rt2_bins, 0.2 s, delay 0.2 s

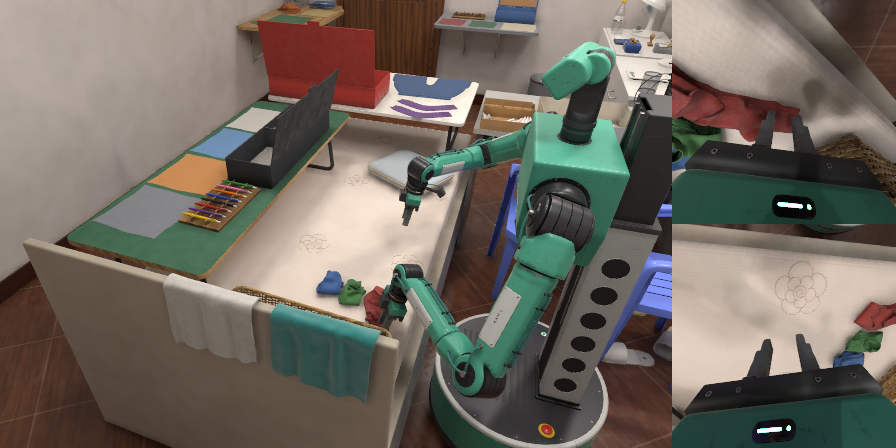R 483 -217 171, 16 5 -99, -22 97 1, 35. L 463 167 17, 28 13 -95, -42 91 0, 25. Base. Camera 264 1228 1150, 26 -78 -57, -95 -32 0

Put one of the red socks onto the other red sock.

0 128 128 128 128 128 128 174 129 127 129 128 128 128 210 128 128 128
